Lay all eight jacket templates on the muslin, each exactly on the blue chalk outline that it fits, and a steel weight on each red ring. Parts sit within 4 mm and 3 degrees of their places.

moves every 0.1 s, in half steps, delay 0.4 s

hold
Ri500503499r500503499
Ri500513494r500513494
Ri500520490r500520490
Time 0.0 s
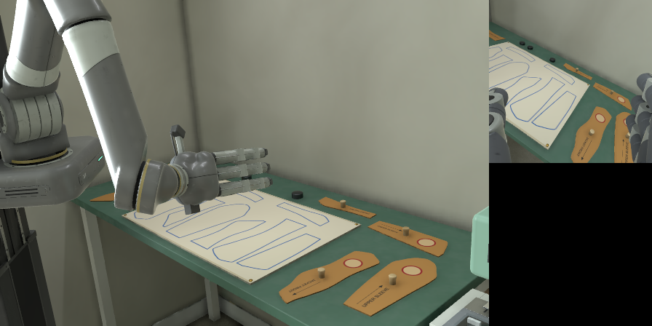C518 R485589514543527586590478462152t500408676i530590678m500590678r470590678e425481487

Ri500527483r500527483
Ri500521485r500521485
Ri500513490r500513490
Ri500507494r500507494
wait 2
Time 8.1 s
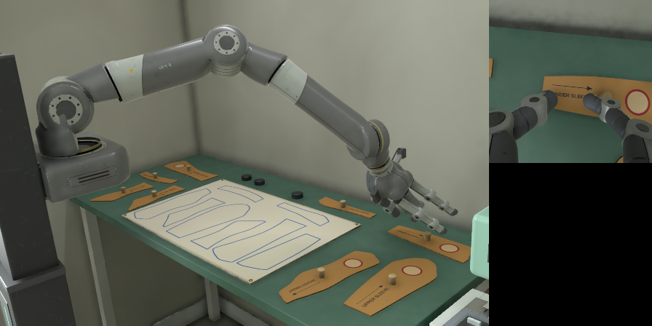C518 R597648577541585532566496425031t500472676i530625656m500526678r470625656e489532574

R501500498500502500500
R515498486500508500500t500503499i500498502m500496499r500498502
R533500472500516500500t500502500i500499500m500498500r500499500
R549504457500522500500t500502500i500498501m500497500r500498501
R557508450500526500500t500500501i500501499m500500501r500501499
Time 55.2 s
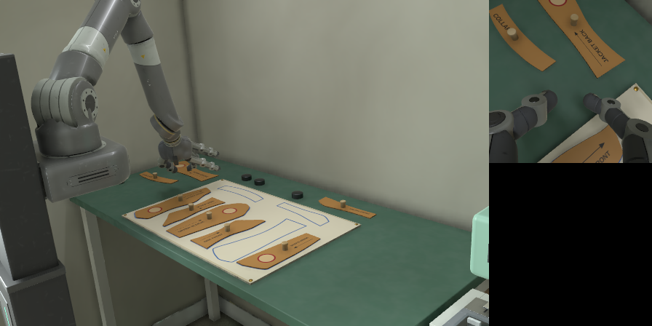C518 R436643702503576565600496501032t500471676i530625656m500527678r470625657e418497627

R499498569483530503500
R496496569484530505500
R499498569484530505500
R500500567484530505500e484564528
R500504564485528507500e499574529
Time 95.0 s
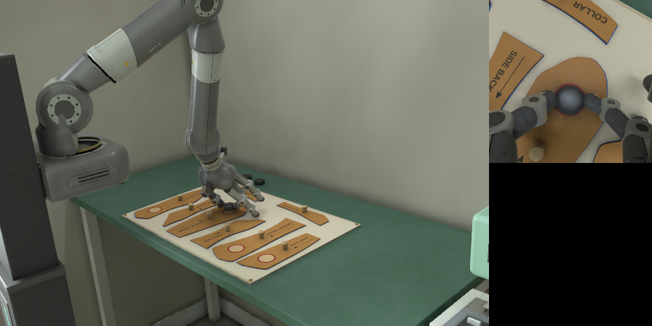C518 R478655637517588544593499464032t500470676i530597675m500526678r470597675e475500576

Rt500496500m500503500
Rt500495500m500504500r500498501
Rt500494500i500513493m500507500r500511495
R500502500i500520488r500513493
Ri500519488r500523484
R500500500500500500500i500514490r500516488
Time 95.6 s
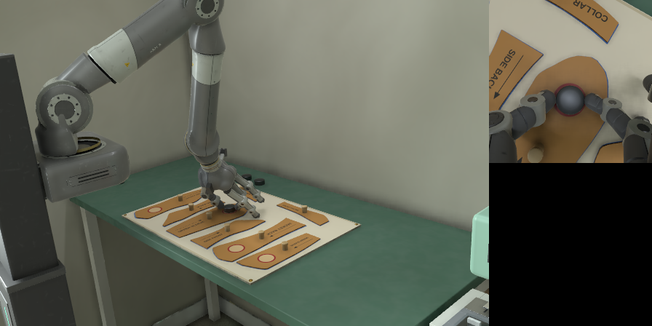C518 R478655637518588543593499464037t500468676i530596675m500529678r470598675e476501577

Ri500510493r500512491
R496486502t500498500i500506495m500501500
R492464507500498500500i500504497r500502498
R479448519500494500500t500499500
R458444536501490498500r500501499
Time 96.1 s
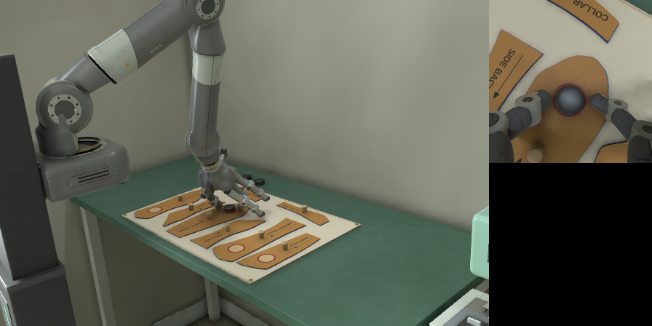C518 R478656637518588543593499464049t500463676i530618663m500536679r470619662e476501576

R439458552503486500500r500505496
R427480563506484499500r500505496
R422494569510482497500r500502498
R422500569512482497500
R420500568514484498500r500501499
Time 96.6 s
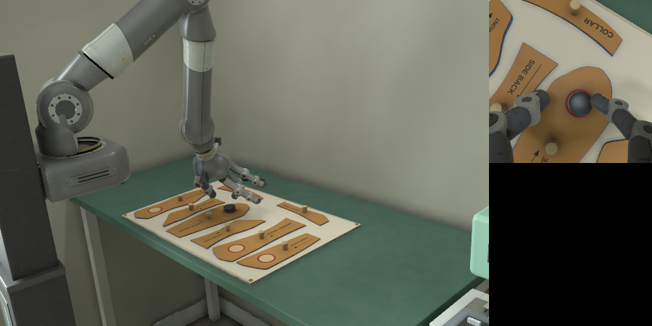C518 R473646642516588545595499468052t500462676i530625657m500536679r470621660e468492578

R420500568516486499500
R420502568513486499500
R420502568513484499500
R420500568510486500500
R422500569507488500500
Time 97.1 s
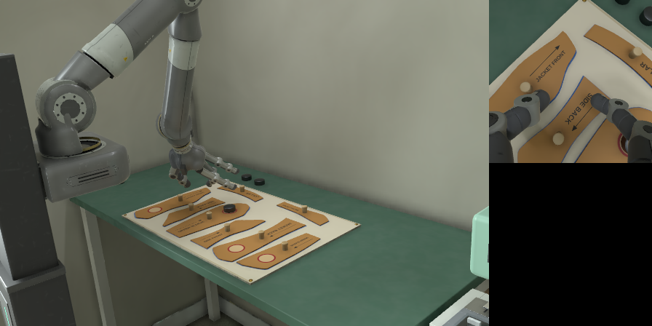C518 R451643661510583554599499483052t500462676i530625657m500536679r470623659e464494590

R421500571504488501500
R419500570500488500500
R419500570496490499500
R421498571493490500500
R422498572490490500500
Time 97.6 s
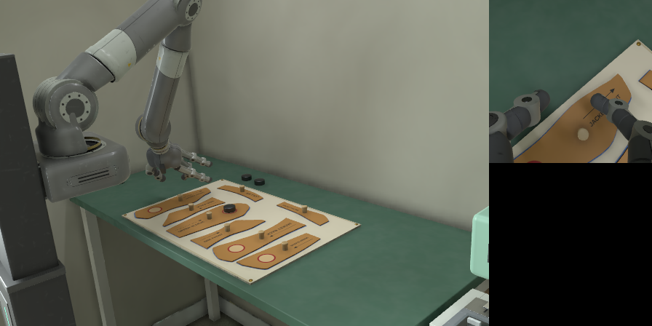C518 R429643680503577563600499496052t500462676i530625657m500536679r470624658e460502605

R421498571488492499500
R424496566488494499500
R433496558488494499500
R443498550490496497500
R450498545491496498500
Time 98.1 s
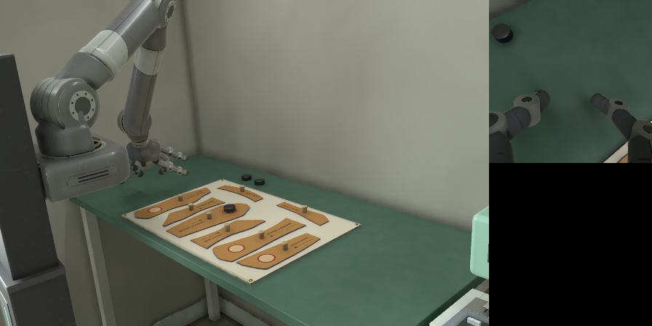C518 R406643700496580559600499507052t500462676i530625657m500536679r470624658e440502621

R451498543494496498500
R455500541496498499500
R455502541496498499500
R447508548496498499500
R442516549497498498500
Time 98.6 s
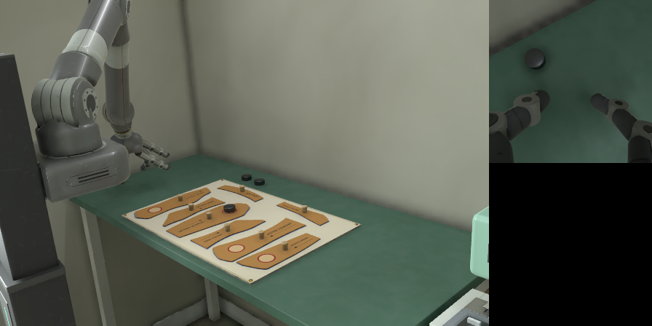C518 R388643716494586550599500512052t500462676i530625657m500536679r470624658e408500631

R454522539
R473522523500498497500
R491514508
hold
hold
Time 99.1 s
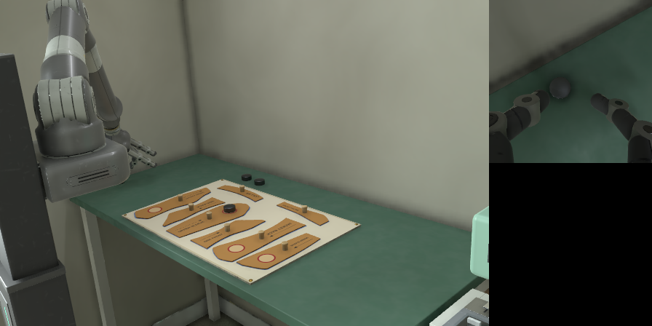C518 R373645729493588546599500515052t500462676i530625657m500536679r470624658e377508634

hold
hold
R501504498t500501500m500499500
R501524498
R500542500502500501500
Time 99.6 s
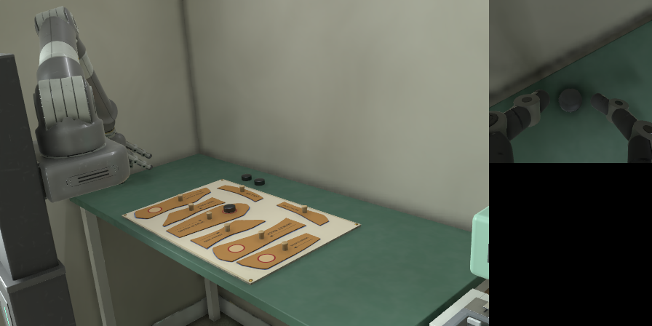C518 R370649732494589546599499516052t500462676i530625657m500536679r470624658e371513635

R500542500
R501532498t500505500m500495500r500501499
R498516499t500512500m500488500
R500508500t500504499i500499501m500494499
Rt500507498i500496503m500490497r500498502
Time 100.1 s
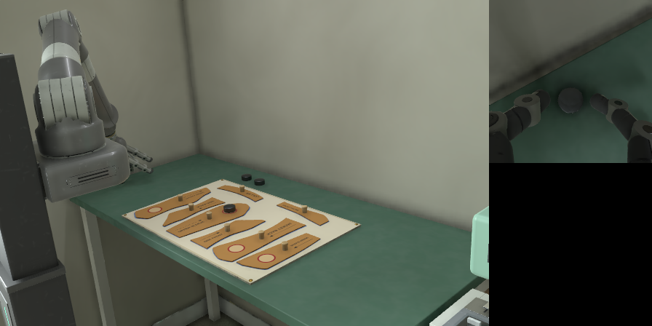C518 R370654732494588546599499515050t500462676i530625657m500536679r470624658e374516637

Rt500507498i500492507m500489496r500493505
Rt500509498i500493506m500489497r500491507
Ri500492506r500491507
Ri500492506r500496503
R500502500i500492505r500498502
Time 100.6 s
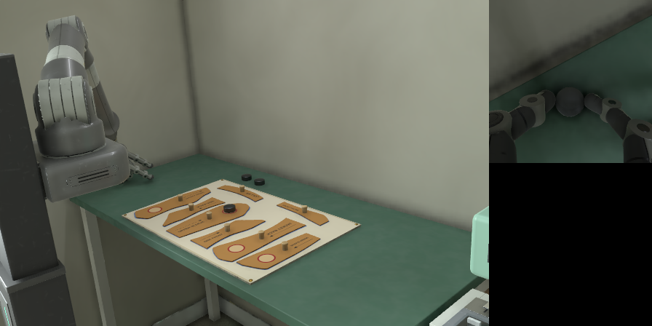C518 R370658732493588547599499516035t500469675i530623658m500527678r470622659e376519639

Ri500492505r500497502
Ri500493505
R500500500i500492504
R500494500t500506498i500496502
R500484497499502502500
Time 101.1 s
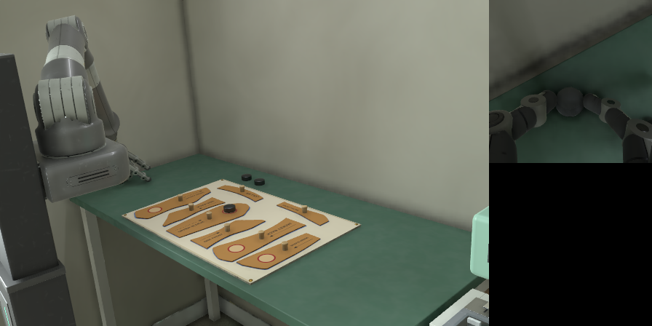C518 R370658732493588547599499516032t500471675i530611668m500526677r470611668e376519639

R505466489502506501500t500506499i500497501
R512454477502510501500t500505499i500496502m500492498
R524452458502516501500t500503500m500495499r500502498
R533458442504524501500t500504499i500499500m500494499r500504497
R540474428508528499500t500505499m500493498r500504497e570442482
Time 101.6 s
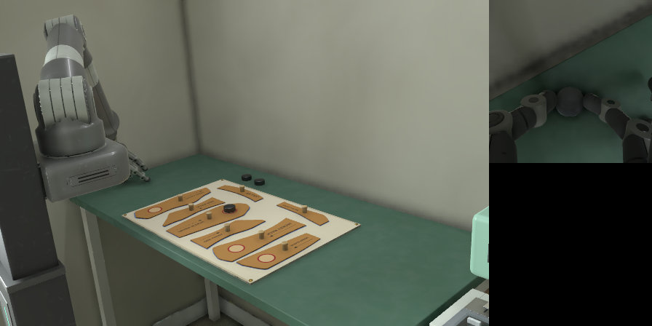C518 R370657731494589546599499515032t500471675i530602673m500526677r470607671e375518638

R542488422513530499500t500506498i500499500m500492497e578460488
R540496422514530498500i500498501m500491497r500504497e560476492
R538500424514530498500r500504498e536486494
R541500424512530497500t500507498i500498501m500490497e516490495
R542502422510532497500i500498501e499494494
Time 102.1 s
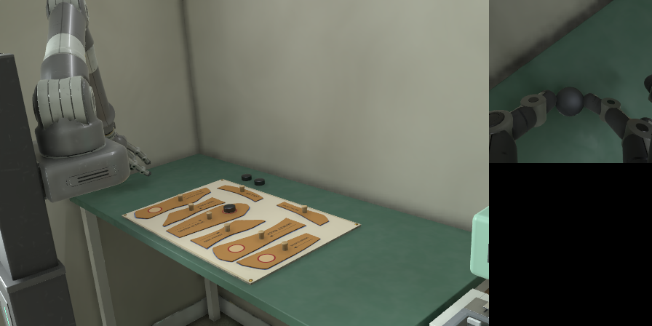C518 R377646719503586551600499496033t500470676i530598675m500526678r470605672e384502632

R544502420507534498500
R542500419501534498500r500498501
R545500421494534501500
R547500423490534503500
R544500426488532506500r500497502
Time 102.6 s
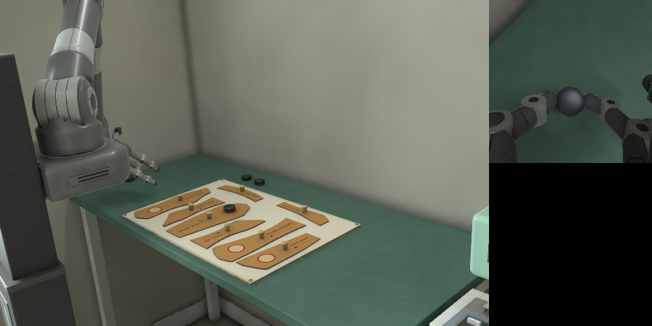C518 R389645697520579558594500467032t500471675i530596676m500526677r470607671e394497630

R542500429488532509500
R545500429488532509500
R544502430488530509500
R541506434491530508500r500501499
R538512438494528505500
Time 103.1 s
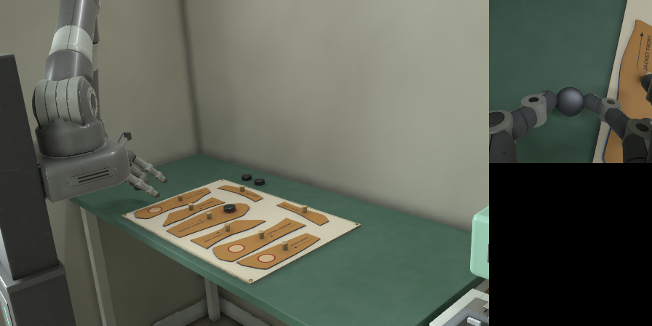C518 R402645675535582546580500439032t500471675i530595676m500526677r470605672e394493627

R528516451496520502500
R518518469497512500500r500498501
R508510486497506500500
R502502497r500496502
hold
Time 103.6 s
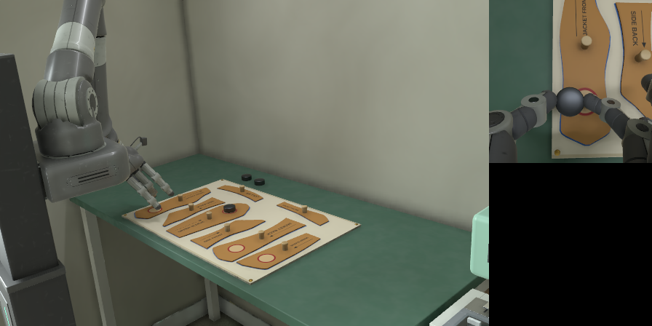C518 R414647656539588528559500419032t500471675i530595676m500526677r470603673e399489624

hold
R500512500t500506499m500491498r500497501
R502524501m500493498
R502524501t500505499i500501499
R500516503503500500500i500503499m500494499
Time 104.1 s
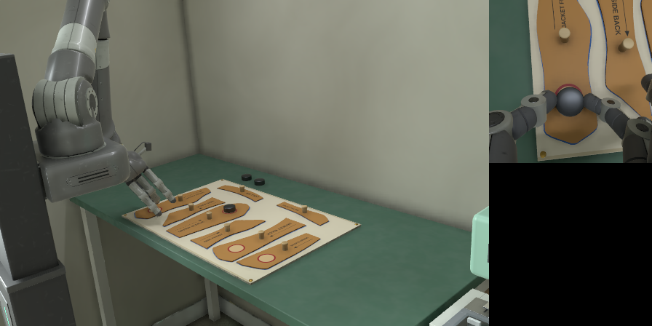C518 R416650651540589524554499416032t500471675i530595676m500526677r470600674e400491625

R500510500t500504499i500505498r500502499
R500508500t500503499i500503499m500496499
Rt500501500i500498500m500498499r500501500
R500504497t500499500i500496501m500500499r500499501
Rt500498500m500502500
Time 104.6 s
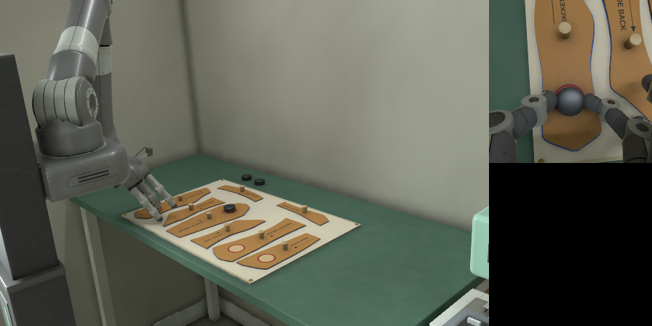C518 R416654652540588525554499416032t500471676i530596676m500526678r470597675e401495629

Rt500496500m500503500
Rt500495500m500504500
Rt500494500i500515493m500507500r500512493
Ri500520489r500514491
Rr500524483
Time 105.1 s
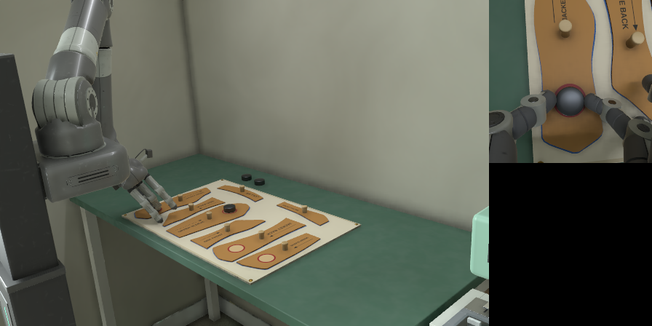C518 R416655652540588525554499416035t500469676i530595676m500528678r470598675e400496630

Ri500515489r500518487
Ri500512491
R503486502t500498500m500501500
R508466506i500504497
R519452514500496500500t500499500
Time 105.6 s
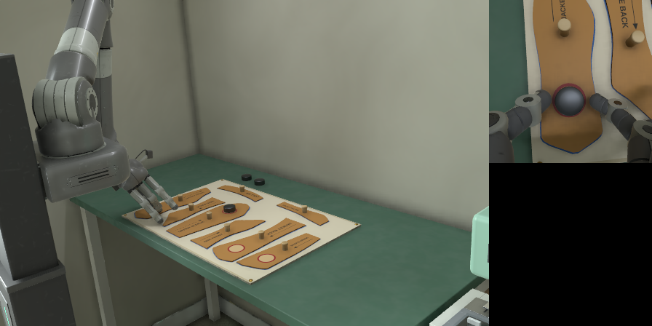C518 R416656652540588525554499416049t500463676i530612667m500535678r470613666e401497630

R536446529501490498500
R555456543504486495500
R567476554506484492500i500502498
R573492559509484487500
R575500557513482485500
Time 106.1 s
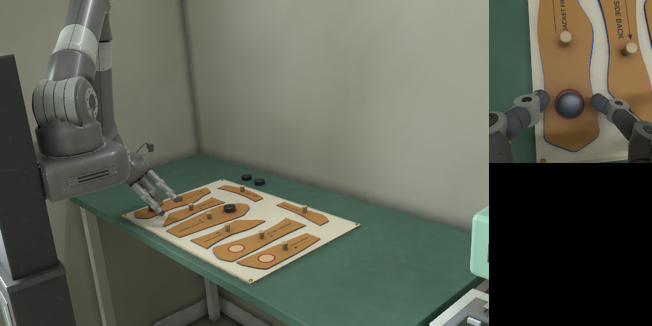C518 R418649653540588526555500417051t500462676i530624658m500536678r470625657e402491625

R573500559513480485500
R573500559513482489500i500503497
R575500560510482493500
R578502560504482498500
R579500561498482503500
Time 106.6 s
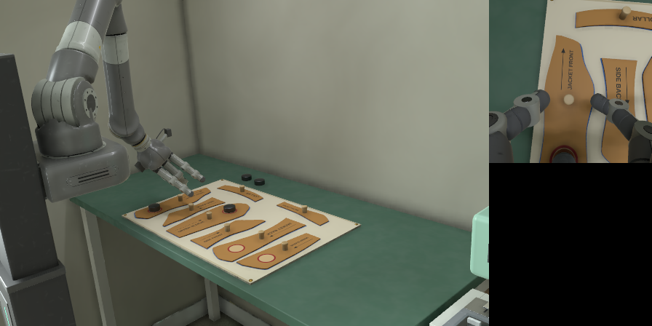C518 R437643668543582538567499426051t500462676i530623659m500536678r470625657e411489623

R578498562492482507500
R578498562486482509500
R577498561481482513500
R574498562479482515500
R576498563479482515500
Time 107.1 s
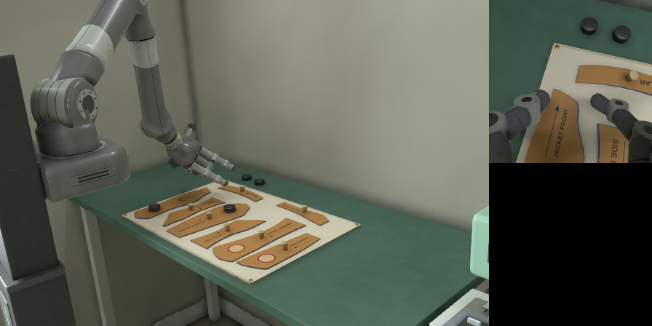C518 R458643685539578549579499439051t500462676i530622659m500536678r470625657e427495623

R572504560480484510500
R565510553485484507500
R551516545491488506500
R539522528496492502500
R518520516
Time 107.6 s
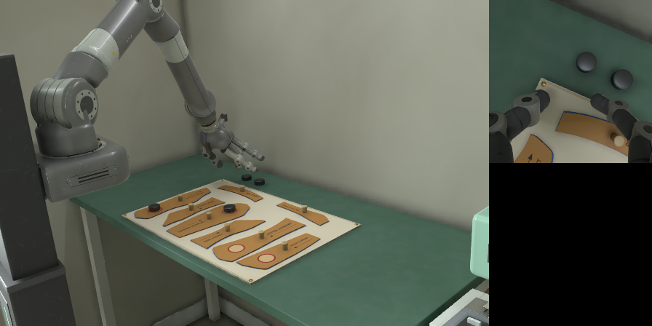C518 R479643703521589539589499454051t500462676i530622659m500536678r470625657e434502625

R505508506
hold
R500500497500500500500
hold
hold
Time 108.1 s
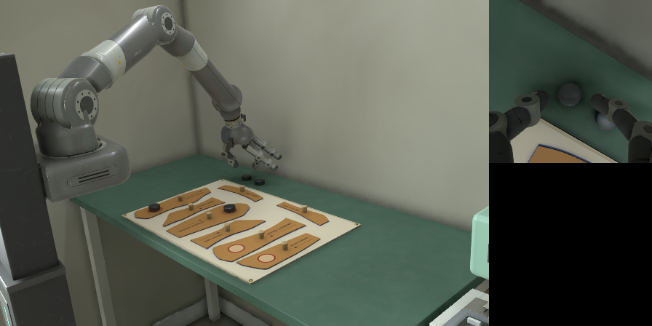C518 R492648713514593533593499464051t500462676i530622659m500536678r470625657e439517630

R500524500t500501500m500499500
R500546500
R499548502
R499532502t500504500i500502498m500496500
R498516499t500512500m500488500
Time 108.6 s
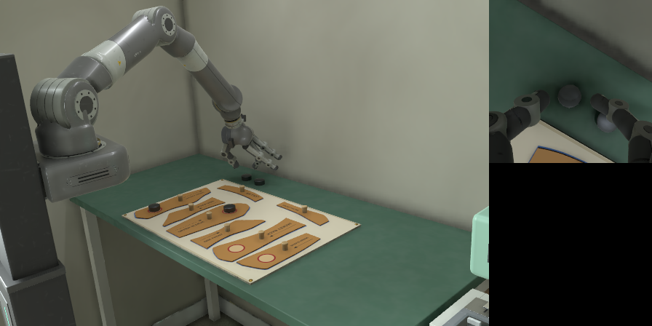C518 R492648713514593533593499464051t500462676i530622659m500536678r470625657e440518630

R501506498t500503499i500502498m500496499
Rt500507499i500499500m500491498r500497503
R500502500t500509498i500495504m500488497r500492507
Ri500493505
Rt500507498i500494504m500492498r500491507
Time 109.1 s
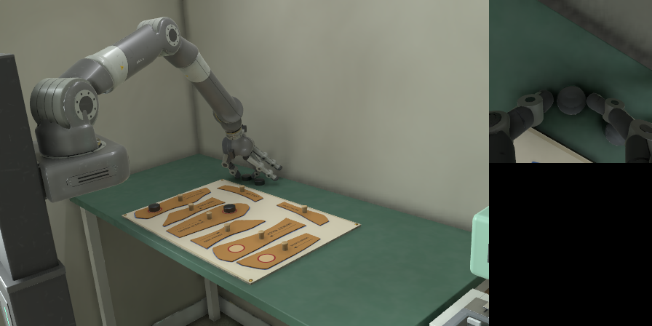C518 R492658713514593533593499464038t500468676i530621660m500529678r470625657e441525632

Rt500507498i500497502m500491497r500491507
Ri500499500r500493505
Rr500494504
hold
Rr500496502
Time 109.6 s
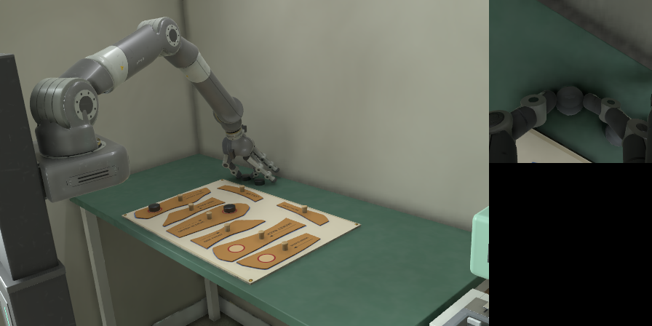C518 R492658713514593533593499464032t500470675i530607671m500526677r470615665e441525632

R501492498
R501482496r500496502
R499466487t500506499m500493498r500495503
R497454473t500503499i500507496m500496499
R497450450503500500500i500509494m500497499r500499500
R496456425i500509494m500496499r500503498
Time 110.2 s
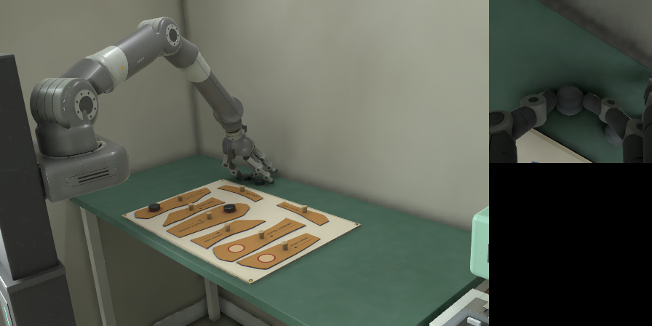C518 R492658713514593533593499464032t500470675i530602674m500526677r470605671e441525632

R497472406506500499500t500504499m500494499r500502498
R494490399508500499500t500505499i500504497m500493498r500498500
R494502396510500497500t500506499i500502499m500493498r500496502
R494502399511500495500t500500501i500514489m500502502r500518488
R493502398511498495500t500499501i500517487m500502502r500524484e574480398
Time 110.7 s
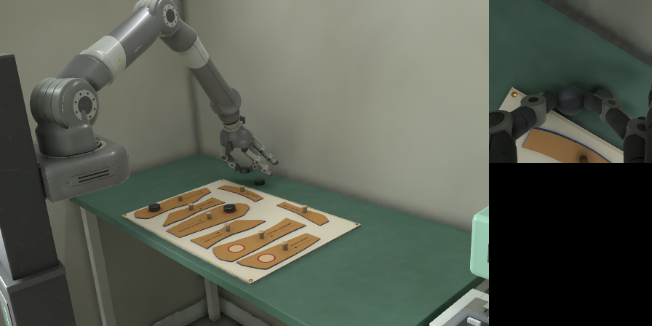C518 R491647702515593535593499463033t500470676i530607671m500527677r470602673e443509624

R495500422508498499500t500499501m500504502e555490421
R498500466r500509493
Ri500503497
hold
R500500500500500500500i500503497
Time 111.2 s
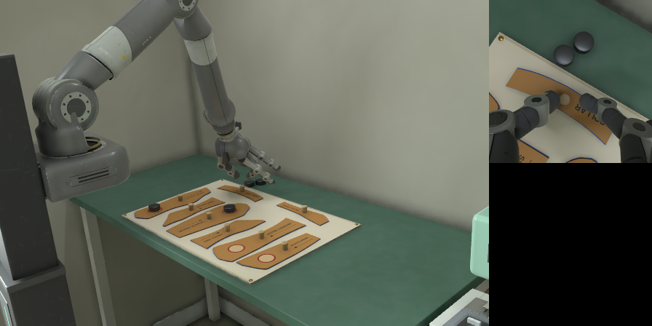C518 R490645674519588543593498464024t500474675i530619662m500522677r470616664e461497599

hold
hold
R499480504t500497500m500503500
R501460513t500489500m500511500
R502456534496500502500t500488500m500512500
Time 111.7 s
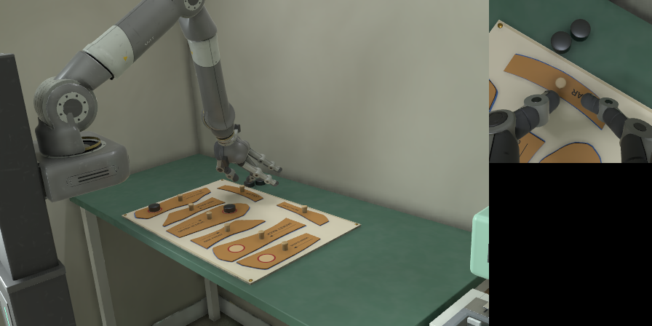C518 R489645669518587545593499464026t500474676i530622659m500524678r470625657e464497595

R503462560493502502500
R504478582493502502500t500495500
R505492595492500504500
R506498594490500503500m500501500
R506498594492500501500
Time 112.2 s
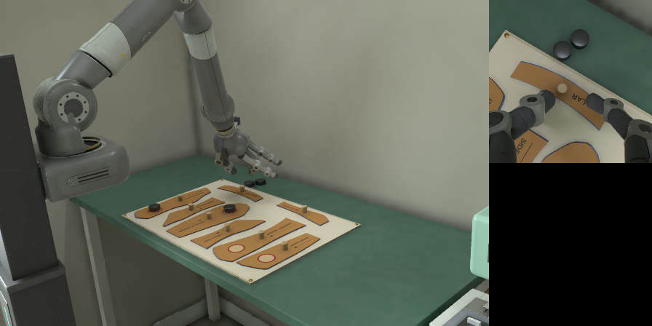C518 R490639673518588544593499464042t500466676i530622659m500532678r470625657e459493596

R503498587493500500500
R504500575494500501500
R503500560494500501500
R502500541
R500498520
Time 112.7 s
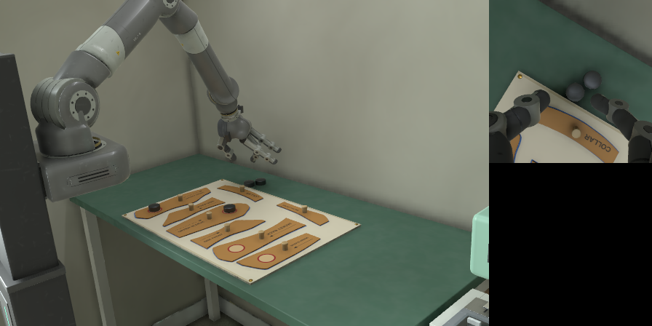C518 R491636698515592537593500463051t500462676i530622659m500536678r470625657e444499617

R502498504
R501500498500500500500
hold
R500500500
R500500497
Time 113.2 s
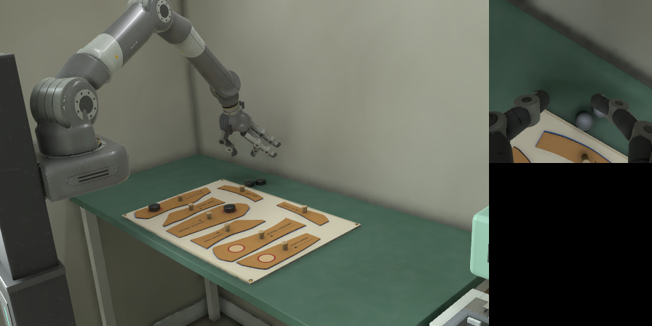C518 R491636712514593533593499463052t500462676i530622659m500536678r470625657e438508626

R503502485500508500500
R504508471500516500500
R504518461500522500500
R505528452500526500500
R505536452500526500500
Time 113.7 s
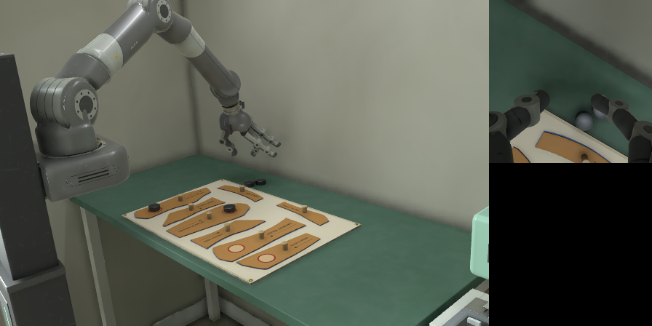C518 R491636712514593533593499463052t500462676i530622659m500536678r470625657e438508626

R505536456500524500500
R503534465500518500500
R503530480500512500500
R502518491
hold
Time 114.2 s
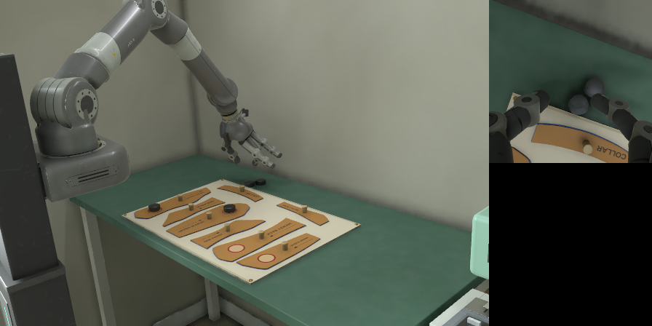C518 R493642701520593530583499445052t500462676i530622659m500536678r470625657e435507627

hold
R500524500t500501500i500503498m500498500
R499546502498500499500i500504496m500499500
R500546500i500502498
R500530500t500504500m500496500
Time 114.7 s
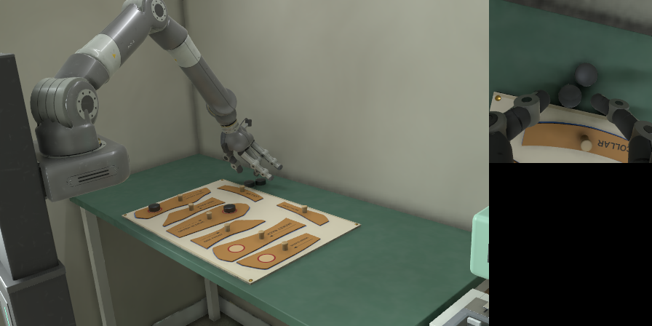C518 R494648696523593528577500437052t500462676i530622659m500536678r470625657e435509628

R501516498t500512500m500488500
R500508500t500503499i500499501m500496499r500499500
Rt500502500m500498500r500500499
Rt500504500m500499500r500501499
Rt500504500m500501500
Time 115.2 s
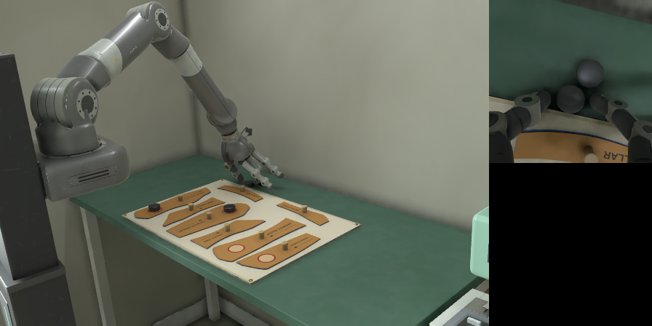C518 R494657696524593527577499437049t500463676i530625657m500535678r470625657e436515631

R500502500t500504500i500500499
Rt500501500m500498500r500499501
Rt500503499i500498502m500492498r500496504
Rt500506498i500496504m500488497r500493506
Rt500507498i500492506m500488497r500493506
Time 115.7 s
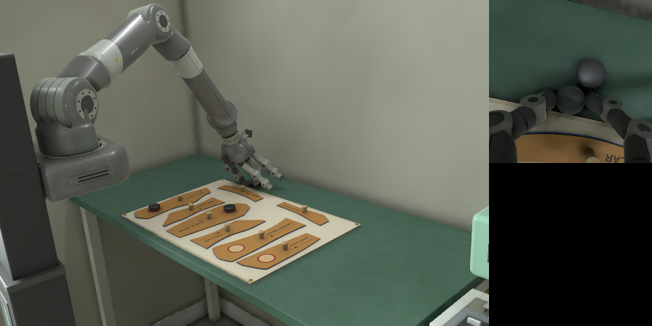C518 R493658696524593527578499437035t500470676i530624657m500529678r470625656e436516631

R501500498i500492506r500492506
R501492498i500492506r500492506
R501480496t500505499i500492505m500492498r500492506
R499464487500498500500i500492505m500494499r500492505
R497454470500496500500t500503499i500492505m500497499r500494504
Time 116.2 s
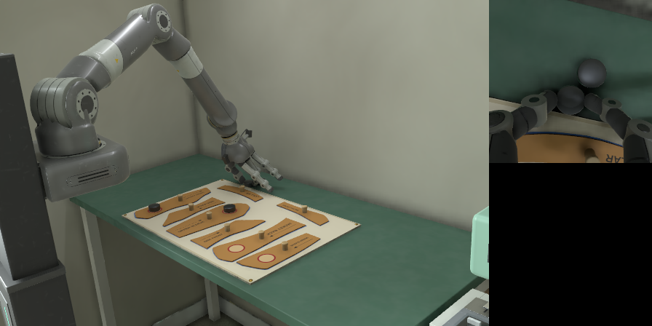C518 R493658696523593527578499437032t500471675i530619661m500527678r470619662e436516631

R496450445501494498500i500496503m500496499r500497501
R494456421504494498500t500504499i500497502m500494498r500498501
R494474404508492496500i500497502m500493498r500497501
R494492396509490494500t500505499i500495503m500492498r500495503
R492500395510490493500t500506498i500494503m500491497r500493504e573468410
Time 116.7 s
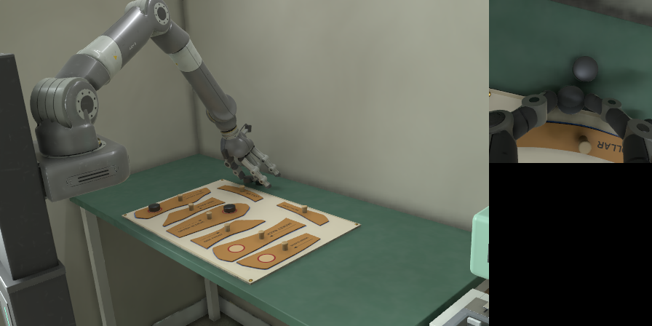C518 R493651693523593528578499438033t500471676i530607669m500527678r470607670e436509628

R491500397513490492500i500494503m500490497r500493504e569478409
R488498397512488494500t500507498i500495502
R490500391511488495500i500496502r500496501
R492500390510490497500
R492502390507490498500
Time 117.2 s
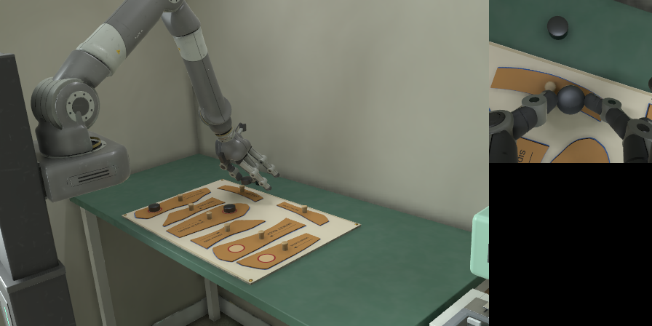C518 R492645666526590536583498444033t500471675i530601673m500527678r470601673e451494606

R492500392503490500500
R492500392498490503500
R494500394494490505500
R494500394488490506500
R494500394485488507500e492480432
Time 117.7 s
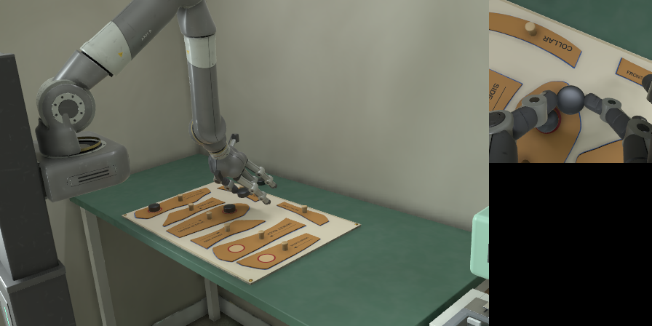C518 R489645637527584547588498453032t500472675i530595676m500527678r470595676e467491579

R492500395485490507500
R492500395485490507500
R492500395486490505500
R495504402489490505500
R495510412492492504500
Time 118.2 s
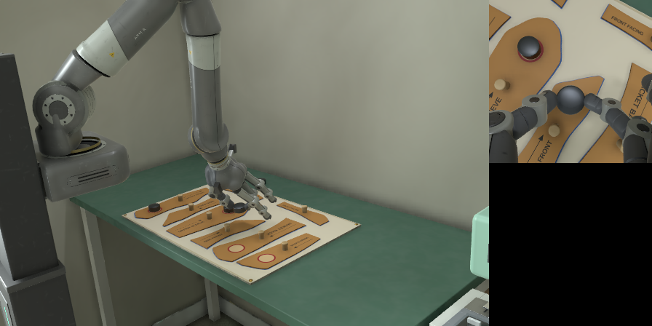C518 R486645607519588543593499463032t500472675i530595676m500527678r470595675e470487556

R495516432494494501500
R496518455497496500500
R498512479
R500504493
hold
